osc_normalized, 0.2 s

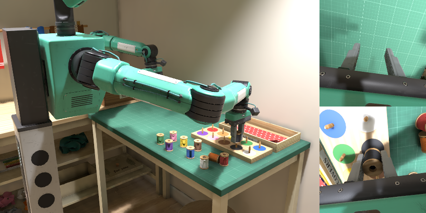R 603 -409 866, -1 -1 -100, -99 -12 1, 32. L 536 156 960, 2 -15 -99, -99 -12 0, 50. Base. Camera -277 -1254 1395, 49 81 -31, 85 -52 -2

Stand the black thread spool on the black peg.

[-0.001, -0.002, -0.029, 0.000, 0.000, 0.000, 0.56, 0.000, 0.000, 0.000, 0.000, 0.000, 0.000, 0.10, 0.000, 0.000, 0.000]
